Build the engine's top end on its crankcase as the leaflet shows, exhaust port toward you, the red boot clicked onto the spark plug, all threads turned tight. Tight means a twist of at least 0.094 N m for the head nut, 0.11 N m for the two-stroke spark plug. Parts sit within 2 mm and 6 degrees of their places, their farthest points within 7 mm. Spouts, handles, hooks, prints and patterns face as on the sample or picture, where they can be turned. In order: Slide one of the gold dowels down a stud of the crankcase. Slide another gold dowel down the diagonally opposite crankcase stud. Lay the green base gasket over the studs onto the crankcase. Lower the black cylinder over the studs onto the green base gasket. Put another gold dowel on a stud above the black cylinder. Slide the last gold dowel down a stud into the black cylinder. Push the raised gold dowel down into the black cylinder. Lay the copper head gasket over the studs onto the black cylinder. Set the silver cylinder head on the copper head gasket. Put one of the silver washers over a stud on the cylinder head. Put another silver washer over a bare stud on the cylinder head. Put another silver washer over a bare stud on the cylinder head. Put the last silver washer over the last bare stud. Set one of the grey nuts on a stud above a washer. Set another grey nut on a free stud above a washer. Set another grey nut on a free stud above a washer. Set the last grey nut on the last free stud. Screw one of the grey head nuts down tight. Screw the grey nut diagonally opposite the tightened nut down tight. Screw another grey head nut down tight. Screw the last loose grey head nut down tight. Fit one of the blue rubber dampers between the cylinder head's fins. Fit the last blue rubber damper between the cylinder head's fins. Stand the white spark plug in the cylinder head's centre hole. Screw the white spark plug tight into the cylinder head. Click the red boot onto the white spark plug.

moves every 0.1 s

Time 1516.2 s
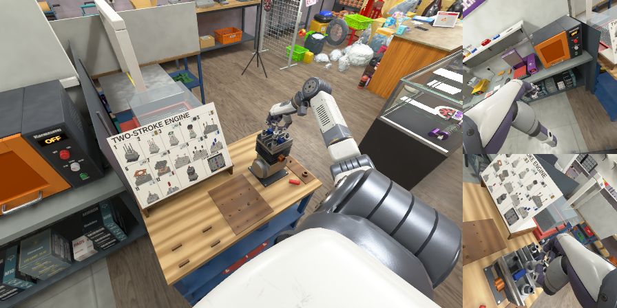C547 R544638413500600499415501552000t517534606i519555608m506544572r490540564l479539557e575606325 L355577210512598512570500429096t515512623i521394624m504394625r487393622l472396602e401585136 E456547

R501500499500559500500t506531476i507472474m500500497r500500497
R501500499500559500500i507471473m500500497r500500497l500500498e485528476
R501500499500559500500m500500497r500500497l500500498
R500500499500559499500
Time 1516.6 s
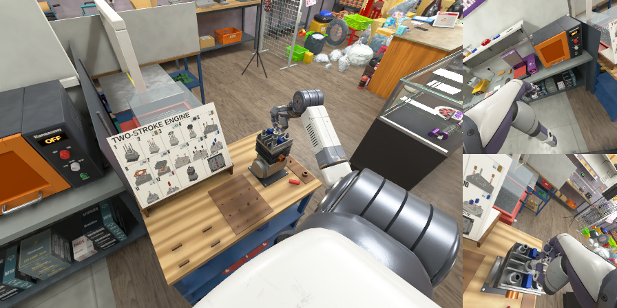C546 R544638413500600500475500597000t517536606i519557608m506544568r490540560l479539555e571617315 L355577210512598512571500429096t515512623i521394624m504394625r487393622l472396602e401585136 E456547

R500500499500560499500i508470472m500500497r500501497l500501498
R500500499499559499500
R499500499499559500500m500500497l500501498
R499500499499559500500
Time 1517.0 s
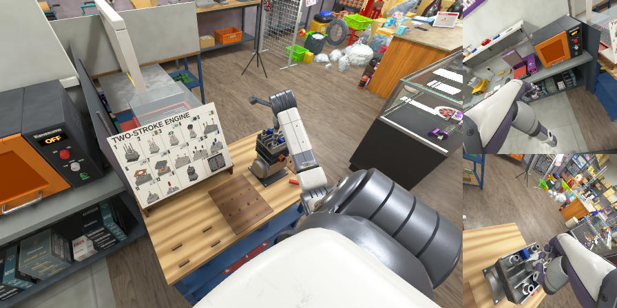C547 R545638412500600500550500587000t517536606i519557608m506544565r490541558l479540552e555622317 L355577210512598512570500429096t515512623i521394624m504394625r487393622l472396602e401584136 E456547

R499500499499559500500m500501498r500501499l500501499
R499500499499559499500
R499500499499559499500
R499499499499558500500t505529476r499501499e449469534
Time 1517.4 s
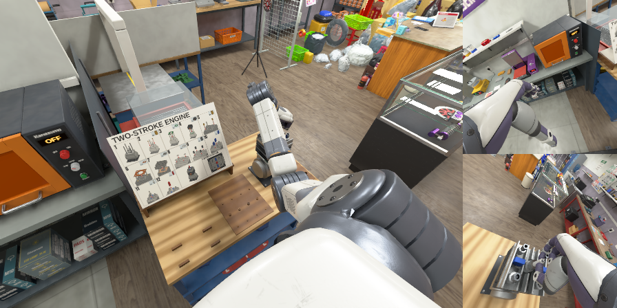C547 R544638412500600500596500526000t517536606i518557608m506545563r490541557l478541551e536617328 L355577210512598512570500429096t515512623i521394624m504394625r487393622l472396602e401584136 E456547

R499499500500551500500e449466530
R499499500500540500500e456467524
R499499499500523500500
hold
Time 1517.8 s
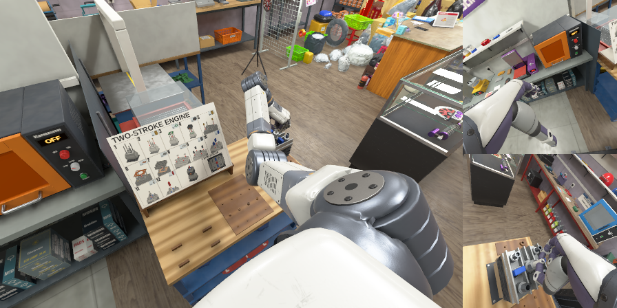C547 R544638412501600500597499474000t517537606i518557608m506545563r490542556l478541551e520606337 L355577209512598512570500429096t515512623i521394624m504394625r487393622l472396602e401584136 E456547

hold
hold
hold
Rt502516489i504482488e496499500
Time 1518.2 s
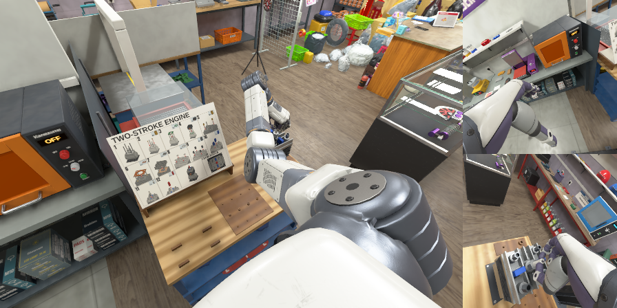C547 R544638411501600500596499470000t517537606i518557608m506545563r490542556l478541551e520605337 L355577209512598512570500429096t515512623i521394624m504394625r487393622l472396602e401585136 E456547

R500499499500497501500t499500500i500499500
R500500500500486501500t500498500i500502500
R500500500500472500500t500496500i499505500
R501500500500457500500t501495500i500506499m500499503r500499502l500499502
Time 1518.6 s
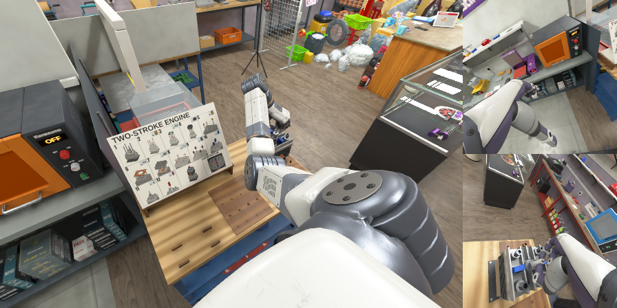C547 R544638412500600500600500493004t517533606i518560609m506545563r490542556l478541551e520609334 L355577210512598512570500429096t515512623i521394624m504394625r487393622l472396602e401585136 E456547

R501500500500447500500t501496500i500505499m500500506r501497503l500499504
R502500500500442500500t501498500i500502500m500500506r500499506l500499503
R502500501500441500500m500500506r500500504l501499505
R502500501500441501500t500501500i500499500m500499505r500499503
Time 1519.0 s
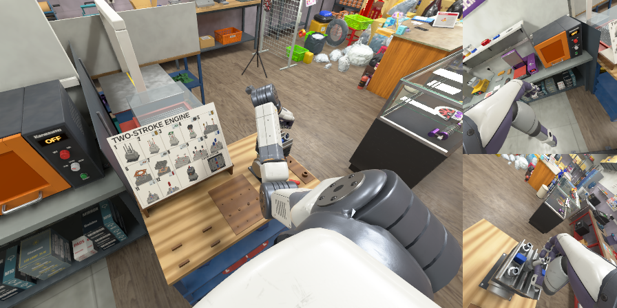C546 R544638412500600499583500555008t518530607i518564608m506544570r490540561l478540556e530622322 L355577210512598512570500429096t515512623i521394624m504394625r487393622l472396602e401585136 E456547

R501500501500441501500m500499504r500500502l501499504
R500500502501441501500r500500502l500500502
R500499502501441501500r500500502
R501500502500441501500r500500502
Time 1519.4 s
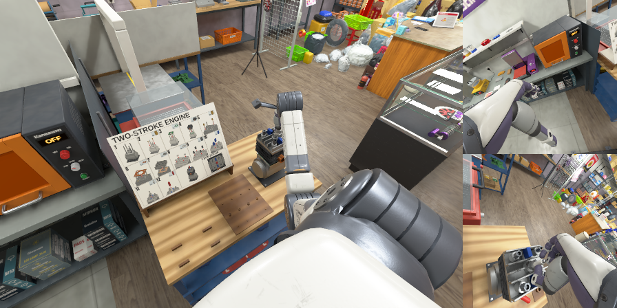C546 R544638412501600499511501599007t518531607i518563608m506543574r490540565l478539559e546625315 L355577210512598512570500429096t515512623i521394624m504394625r487393622l472396602e401585136 E456547

R501500502500441501500
R500500502500441501500
R500499502500441501500
R499499501500441501500
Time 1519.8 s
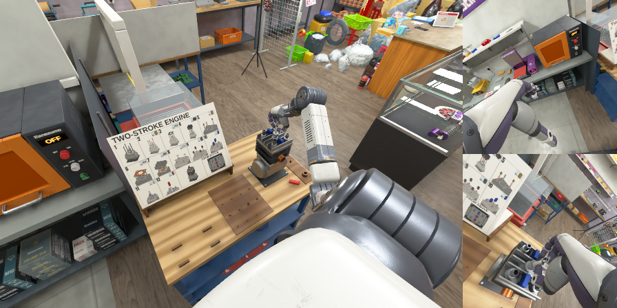C546 R544638413502600500446501584006t518532607i518563608m506543574r490540565l478539559e562619319 L355577210512598512570500429096t515512623i521394624m504394625r487393622l472396602e401585136 E456547

R499500501499441501500r500500501e517465534
R499500501499441502500
R499499501499442502500
R500499500500450501500
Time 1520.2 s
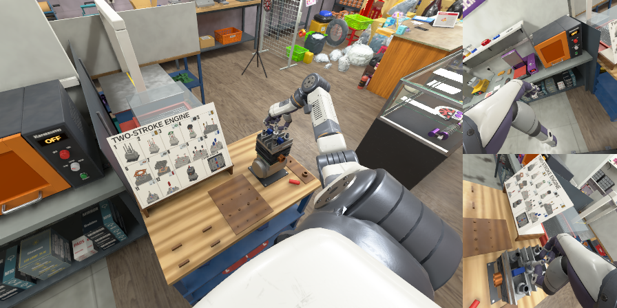C547 R543638413501600500401501513007t518531607i518563608m506543574r490540566l478539559e566604333 L355577210512598512570500429096t515512623i521394624m504394625r487393622l472396602e401584136 E456547

R501499500500460501500
R501499499500476500500
hold
R500500499500498500500
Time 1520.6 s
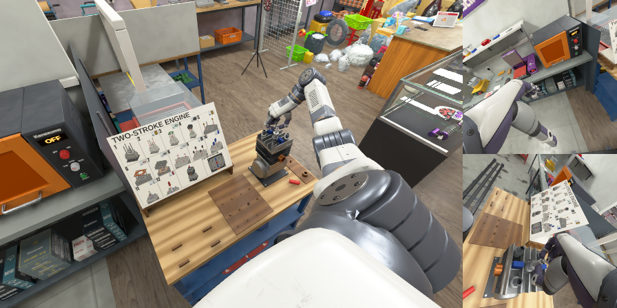C547 R544638413500600500401500484007t518531607i518563608m506543574r490540566l478539559e564594341 L355577210512598512570500429096t515512623i521394624m504394625r487393622l472396602e401584136 E456547

hold
hold
R499500501500501500500t500505500i500495500
R499500501500502500500
R500500500i501495500
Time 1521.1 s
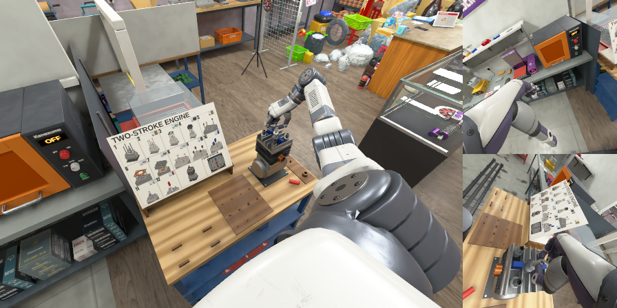C547 R543638413500600500401500485002t518534607i518560608m506543574r490540566l478539559e564594341 L355577210512598512570500429096t515512623i521394624m504394625r487393622l472396602e401584136 E456547

R500500499500504500500t500498500i501495500
R500500500500514500500t500497499i501495500
R500501500500527500500t501505497i501495497r500500499
R501501500500542500500t502520489i503485489m500500498r500500497l501500498e509536468
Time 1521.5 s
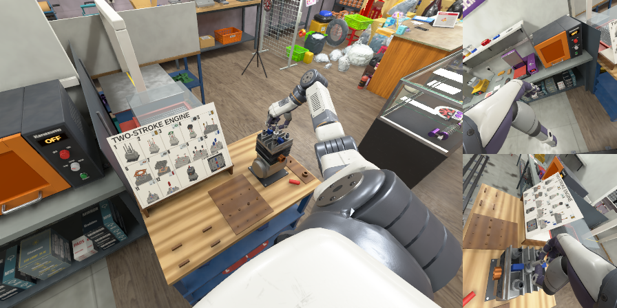C547 R543638413500600500400500503002t518532606i519555608m506543574r490540566l478539559e566599337 L355577209512598512570500429096t515512623i521394624m504394625r487393622l472396602e401584136 E456547

R502500500500552500500t504529479i505477479m500500497
R502500499500558500500t505531476i506475476m500500497r500500497l501500497
R502500499500558499500t506532475i507473475m500500497r500500497e491538463
R501500499500559499500i507472475m500500497r500500497l500500498
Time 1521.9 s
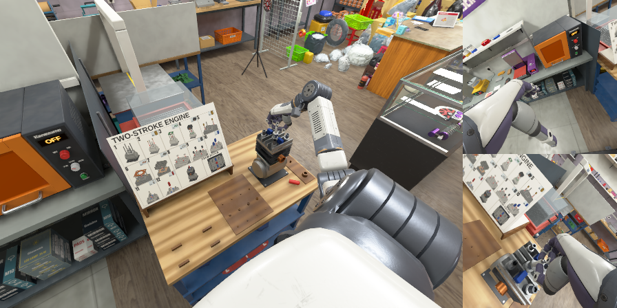C546 R544638413500600499426500567000t517536606i519557608m507543570r490540562l479540556e566614322 L355577210512598512571500429096t515512623i521394624m504394625r487393622l472396602e401585136 E456547

R500500499500559499500m500500497r500500497l500500498
R500500499500559499500i507471474m500500497r500500497l500501498
R500500499500559499500e460518491
R500500499500559499500t506529475m500500497r500501498l500501498
